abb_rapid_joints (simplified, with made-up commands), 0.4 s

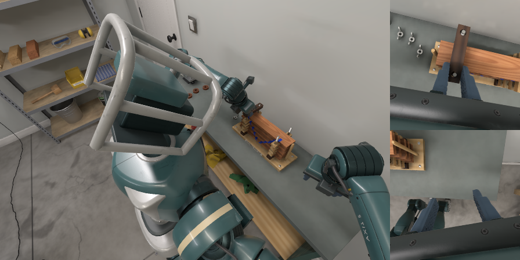R joints 117 74 -93 128 -80 92 39, 376 -279 218, 25 7 -97, 26 -97 0, 64. L joints 100 35 -91 121 -111 89 86, 458 96 167, 50 2 -87, 1 -100 -1, 21. Torso joints 404. Base. Camera 6 -294 750, 27 59 -76, 84 -53 -11
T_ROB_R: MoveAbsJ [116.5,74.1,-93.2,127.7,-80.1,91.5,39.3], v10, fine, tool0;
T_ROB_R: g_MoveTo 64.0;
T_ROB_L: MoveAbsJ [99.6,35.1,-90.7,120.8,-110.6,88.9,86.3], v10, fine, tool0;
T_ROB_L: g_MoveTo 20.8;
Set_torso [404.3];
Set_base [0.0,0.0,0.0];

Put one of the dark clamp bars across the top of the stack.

T_ROB_L: MoveAbsJ [97.6,35.1,-92.1,121.3,-113.4,87.8,87.3], v50, fine, tool0;
T_ROB_L: g_MoveTo 0.0;
